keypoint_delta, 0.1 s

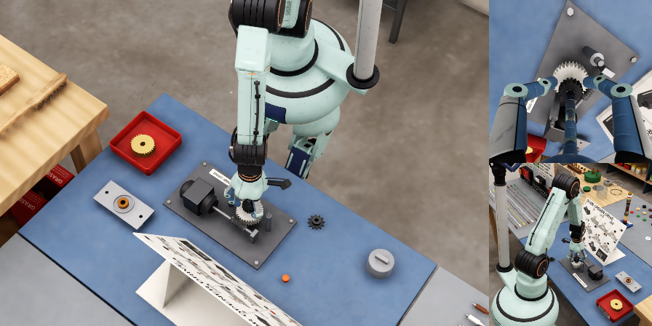R 9 1632 935, 0 100 -1, -60 -1 -80, 46, tips 0 -31 146, 27 15 146, -27 15 146. Base. Camera 1711, 0 84 55, 100 0 0

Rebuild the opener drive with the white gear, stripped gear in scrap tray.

R500498500503500503497500496t500500500i501500500m500500500 B500500500
